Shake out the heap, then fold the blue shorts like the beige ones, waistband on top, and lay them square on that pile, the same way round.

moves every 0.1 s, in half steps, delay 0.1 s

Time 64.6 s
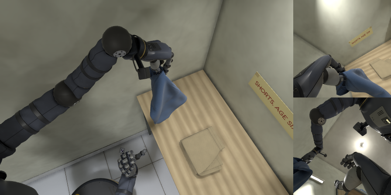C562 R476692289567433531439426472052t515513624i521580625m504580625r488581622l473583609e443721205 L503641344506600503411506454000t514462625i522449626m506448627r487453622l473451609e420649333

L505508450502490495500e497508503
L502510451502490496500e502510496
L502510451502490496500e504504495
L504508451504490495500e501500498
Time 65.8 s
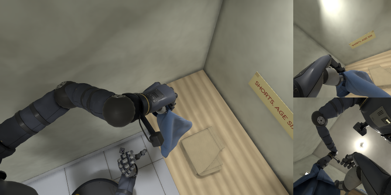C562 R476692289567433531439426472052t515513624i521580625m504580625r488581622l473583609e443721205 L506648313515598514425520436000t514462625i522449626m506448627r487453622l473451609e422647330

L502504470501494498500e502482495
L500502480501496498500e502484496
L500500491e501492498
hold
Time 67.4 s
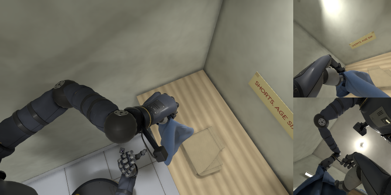C562 R476691289567433531439426472052t515513624i521580625m504580625r488581622l473583609e443721206 L507649308516598515429522434000t514462625i522449626m506448627r487453622l473451609e424643329

B530500505
B540500506
B550500507
B557500509
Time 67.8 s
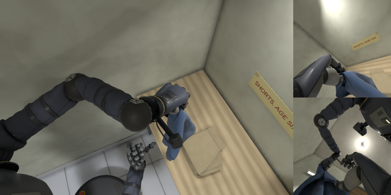C562 R487691297567433532440426471052t515513624i521580625m504580625r488581622l473583609e453721212 L518649317516598515429522433000t514462625i522449626m506448627r487453622l473451609e432643335

B561501510
B564501510
B565501509
B563501508
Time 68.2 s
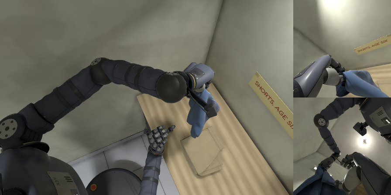C562 R508691314566433534441426469052t515513624i521580625m504580625r488581622l473583609e476721228 L538649335515598516431522431000t514462625i522449626m506448627r487453622l473451609e451643350

B558501508
B552500507
B545500506
B536500505
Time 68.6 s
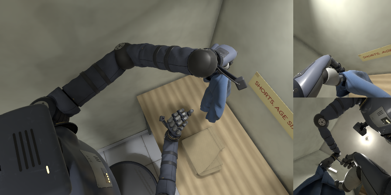C562 R527692330565433536441426468052t515513624i521580625m504580625r488581622l473583609e497721243 L557650351515598516433522429000t514462625i522449626m506448627r487453622l473451609e470643365

B524500504
B512500502
hold
hold
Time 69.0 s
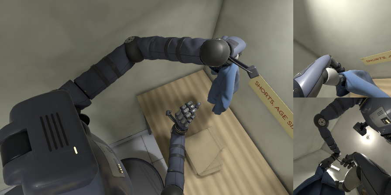C562 R534692337565433536442426467052t515513624i521580625m504580625r488581622l473583609e507721250 L563650358514598516434521428000t514462625i522449626m506448627r487453622l473451609e478643372

hold
hold
hold
hold
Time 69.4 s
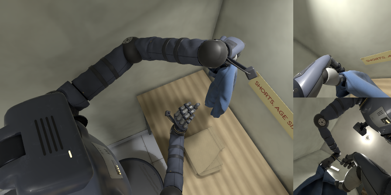C562 R533692336565433536442426467052t515513624i521580625m504580625r488581622l473583609e506721250 L562649357515598516434522428000t514462625i522449626m506448627r487453622l473451609e478643372

hold
hold
hold
hold
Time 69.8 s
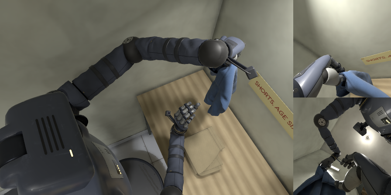C562 R533691336565433536442426467052t515513624i521580625m504580625r488581622l473583609e506721250 L562649357515598516434522428000t514462625i522449626m506448627r487453622l473451609e478643372

hold
hold
hold
hold
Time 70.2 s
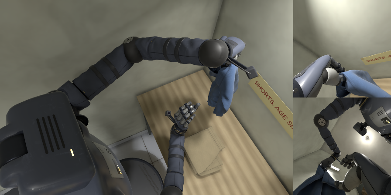C562 R533692336565433536442426467052t515513624i521580625m504580625r488581622l473583609e506721250 L562649357515598516434522428000t514462625i522449626m506448627r487453622l473451609e478643372

hold
hold
hold
hold
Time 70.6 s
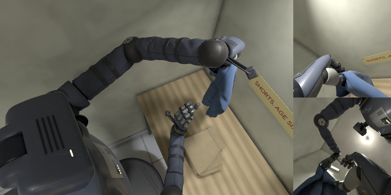C562 R533692336565433536442426467052t515513624i521580625m504580625r488581622l473583609e506721250 L562649357515598516434522428000t514462625i522449626m506448627r487453622l473451609e478643372

hold
hold
hold
hold
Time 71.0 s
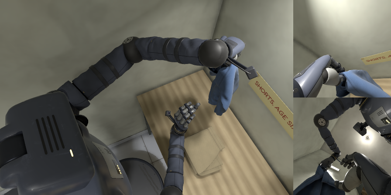C562 R533692336565433536442426467052t515513624i521580625m504580625r488581622l473583609e506721250 L562649357515598516434522428000t514462625i522449626m506448627r487453622l473451609e478643372

hold
hold
hold
hold
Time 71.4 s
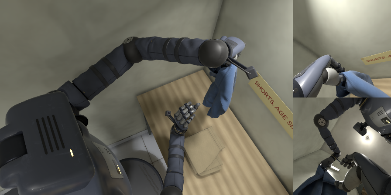C562 R533692336565433536442426467052t515513624i521580625m504580625r488581622l473583609e506721250 L562649357515598516434522428000t514462625i522449626m506448627r487453622l473451609e478643372

hold
hold
hold
hold
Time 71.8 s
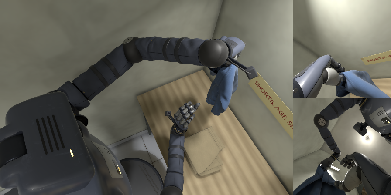C562 R533692336565433536442426467052t515513624i521580625m504580625r488581622l473583609e506721250 L562649357515598516434522428000t514462625i522449626m506448627r487453622l473451609e478643372

hold
hold
hold
hold
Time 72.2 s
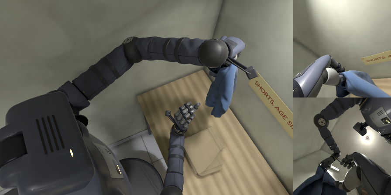C562 R533692336565433536442426467052t515513624i521580625m504580625r488581622l473583609e506721250 L562649357515598516434522428000t514462625i522449626m506448627r487453622l473451609e478643372

hold
hold
hold
hold
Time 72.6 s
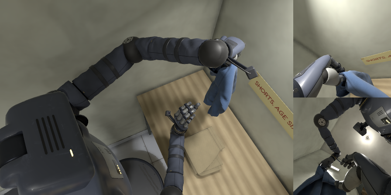C562 R533692336565433536442426467052t515513624i521580625m504580625r488581622l473583609e506721250 L562649357515598516434522428000t514462625i522449626m506448627r487453622l473451609e478643372

hold
hold
hold
hold
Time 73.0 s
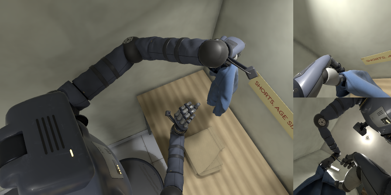C562 R533692336565433536442426467052t515513624i521580625m504580625r488581622l473583609e506721250 L562649357515598516434522428000t514462625i522449626m506448627r487453622l473451609e478643372

hold
hold
hold
hold
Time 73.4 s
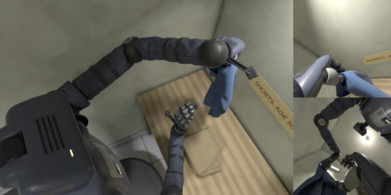C562 R533692336565433536442426467052t515513624i521580625m504580625r488581622l473583609e506721250 L562649357515598516434522428000t514462625i522449626m506448627r487453622l473451609e478643372

hold
hold
hold
hold
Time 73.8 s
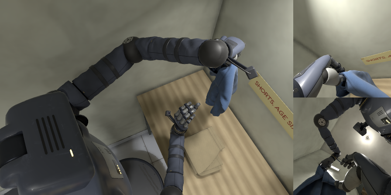C562 R533692336565433536442426467052t515513624i521580625m504580625r488581622l473583609e506721250 L562649357515598516434522428000t514462625i522449626m506448627r487453622l473451609e478643372

hold
hold
hold
hold
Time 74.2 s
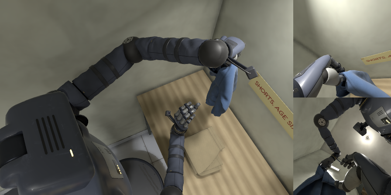C562 R533692336565433536442426467052t515513624i521580625m504580625r488581622l473583609e506721250 L562649357515598516434522428000t514462625i522449626m506448627r487453622l473451609e478643372

hold
hold
hold
hold
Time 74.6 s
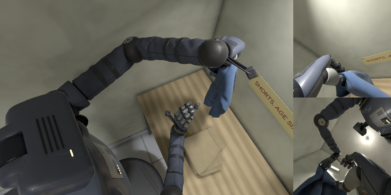C562 R533692336565433536442426467052t515513624i521580625m504580625r488581622l473583609e506721250 L562649357515598516434522428000t514462625i522449626m506448627r487453622l473451609e478643372

hold
hold
hold
hold
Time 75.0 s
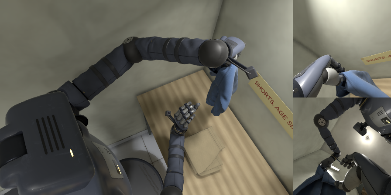C562 R533692336565433536442426467052t515513624i521580625m504580625r488581622l473583609e506721250 L562649357515598516434522428000t514462625i522449626m506448627r487453622l473451609e478643372

hold
hold
hold
hold
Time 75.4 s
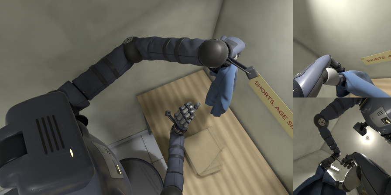C562 R533692336565433536442426467052t515513624i521580625m504580625r488581622l473583609e506721250 L562649357515598516434522428000t514462625i522449626m506448627r487453622l473451609e478643372

hold
hold
hold
hold
